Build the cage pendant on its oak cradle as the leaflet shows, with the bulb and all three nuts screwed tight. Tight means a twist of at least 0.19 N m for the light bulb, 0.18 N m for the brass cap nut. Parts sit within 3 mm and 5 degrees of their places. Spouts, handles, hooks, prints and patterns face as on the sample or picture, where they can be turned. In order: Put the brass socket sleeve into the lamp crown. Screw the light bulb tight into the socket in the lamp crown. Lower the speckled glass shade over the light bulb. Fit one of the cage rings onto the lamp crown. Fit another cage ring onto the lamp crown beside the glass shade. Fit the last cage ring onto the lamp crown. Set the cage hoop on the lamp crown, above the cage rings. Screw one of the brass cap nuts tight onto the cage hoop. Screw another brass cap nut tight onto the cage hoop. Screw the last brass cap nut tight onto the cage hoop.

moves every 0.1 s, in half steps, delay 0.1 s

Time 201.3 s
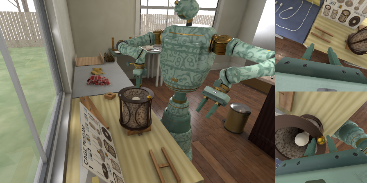C527 R503611488500600500522500598036e470555552 L578603400446578469449499586047e676550437

R502498501500390500500
R502498501500390500500
R502498501500390500500
R500498500500390500500
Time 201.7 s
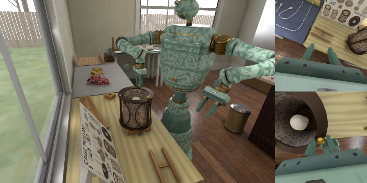C527 R503610488500600500445500584036e469549551 L578603400446578469449500586047e676550437

R500498500500390500500
R500498500500390500500
R499500502500390500500
R499500502501388498500
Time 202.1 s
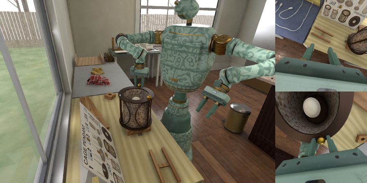C527 R503610488499600500402499519036e469543550 L578603400446578469449500586047e676550437

R501498502501390498500
R500498500500390500500
R500498500500390500500
R500498500500390500500
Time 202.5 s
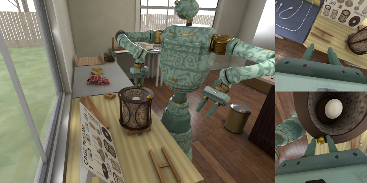C527 R503610488500600501419500442036e469538549 L578603400446578469449500586047e676550437

R502498501500390500500
R502500501500390500500
R500498500500390500500
R499500502500390500500
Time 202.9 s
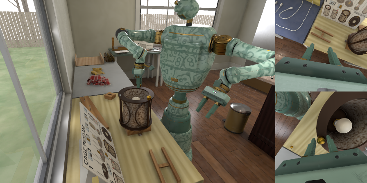C527 R503610488499600500485500401036e470534548 L578603400446578469449500586047e676550437

R499498502500390500500
R502498501500390500500
R500498500500396500500
R500500500500434500500
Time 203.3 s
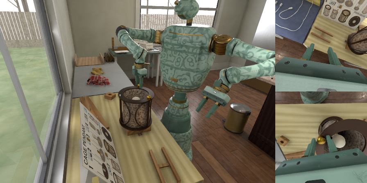C527 R503610488499600500561500421036e471530548 L578603400446578469449500586047e676550437

R500500500500474500500
hold
R499498502500500500464
hold
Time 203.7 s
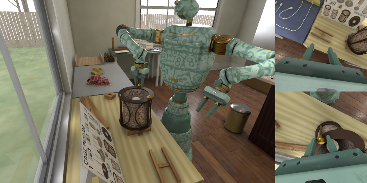C527 R503610488500600500582500443036e471529547 L578603400446578469449499586047e676550437

hold
hold
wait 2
R500498500500548500500
R499498502500594500500
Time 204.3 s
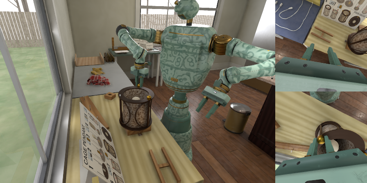C527 R503610488500600500580500440024e471529547 L578603400446578469449499586047e676550437

R499498502500612500500
R499498502500614500500
R499498502500614500500
R499498502500614500500
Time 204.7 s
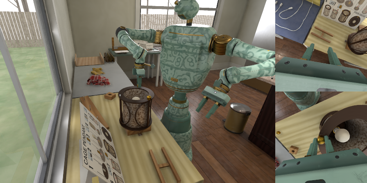C527 R503610488500600500511500401024e470532548 L578603400446578469449499586047e676550437

R499498502500616500500
R501498502500616500500
R501498502500616500500
R501498502500614500500
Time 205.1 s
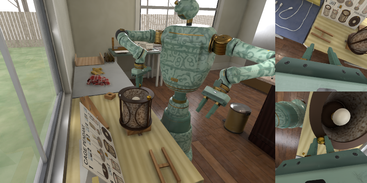C527 R503610488500600500434500425024e470536549 L578603400446578469449499586047e676550437

R501500502500614500500e496530507
R501500502500614500500
R501500502500614500500
R501500502500616500500
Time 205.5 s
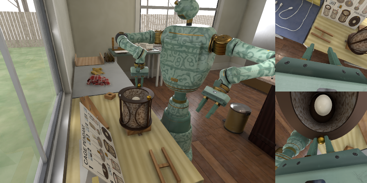C527 R503610488500600500400500509024e469543550 L578603400446578469449499586047e676550437

R501500502500614500500
R501500502500614500500
R502500501500614500500
R502500501500614500500
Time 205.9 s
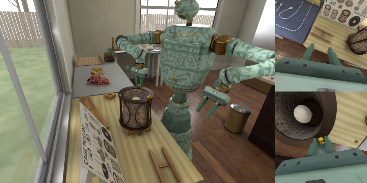C527 R503610488500600500432500573024e469547551 L578603400446578469449499586047e676550437

R502500501500616500500
R499500502500482500500
hold
hold
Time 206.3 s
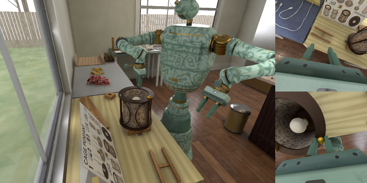C527 R503610488500600500452500588024e469549551 L578603400446578469449499586047e676550437

hold
hold
R502498501500500500500
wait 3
R502498501500500500511
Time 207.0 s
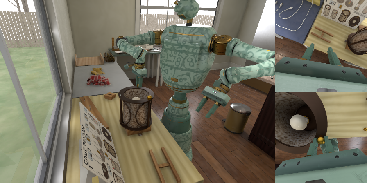C527 R503610488500600500452500588024e469549551 L578603400446578469449499586047e676550437

hold
hold
hold
hold
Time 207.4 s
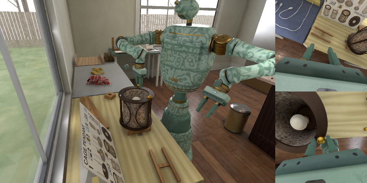C527 R503610488500600500452500588035e469549551 L578603400446578469449499586047e676550437

R502482501500496500500
R501462502500492500500
R484448512500486500500
R462446528500476500509
